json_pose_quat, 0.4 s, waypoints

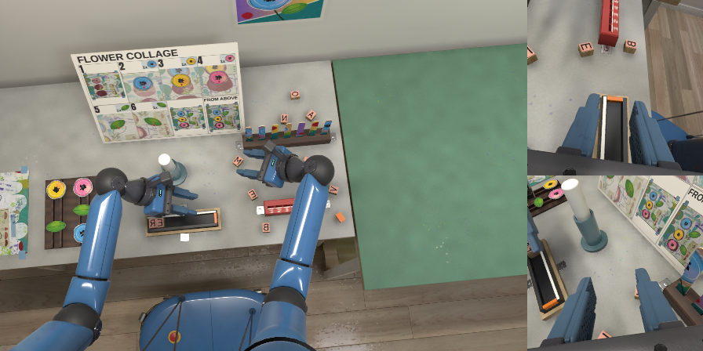R 540 -194 157, 32 74 -60, 92 -40 -1, 44. L 450 -41 129, -16 -72 -68, -99 11 12, 34. Base. Camera 198 -206 1383, 24 -2 -97, -9 -100 0
{"right": {"position": [0.540, -0.194, 0.157], "rotation": [0.250, -0.748, -0.487, -0.374], "gripper": 0.044}, "left": {"position": [0.450, -0.041, 0.129], "rotation": [0.332, 0.628, -0.666, 0.226], "gripper": 0.034}, "base": [0.000, 0.000, 0.000]}

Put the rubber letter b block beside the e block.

{"right": {"position": [0.543, -0.206, 0.160], "rotation": [0.242, -0.752, -0.480, -0.381]}, "left": {"position": [0.397, -0.193, 0.109], "rotation": [0.314, 0.626, -0.659, 0.275]}}
